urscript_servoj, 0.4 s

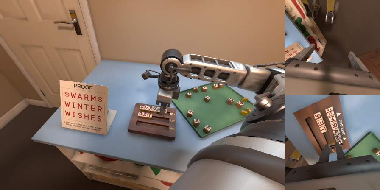R joints 19 72 -24 126 -106 96 7, 326 -326 80, 0 1 -100, 58 -82 0, 21. L joints -21 132 46 133 -49 76 -118, 283 189 277, 0 0 -100, 0 100 0, 110. Torso joints 356. Base. Head -37 43. Camera 106 -51 474, 58 -44 -68, -61 -79 0
servoj([0.3258, 1.2614, -0.4172, 2.2021, -1.8488, 1.6784, 0.1147]) # right
rq_move(206) # right
servoj([-0.3617, 2.3106, 0.8065, 2.3136, -0.8551, 1.3278, -2.0581]) # left
rq_move(0) # left
set_torso([0.356])
set_base([0.000, 0.000, 0.0000])
set_head([-0.6532, 0.7506])

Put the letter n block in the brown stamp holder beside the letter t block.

servoj([0.4342, 1.1096, -0.5096, 2.1846, -1.9318, 1.7786, 0.0695]) # right
rq_move(227) # right
set_base([0.000, 0.000, 0.0003])
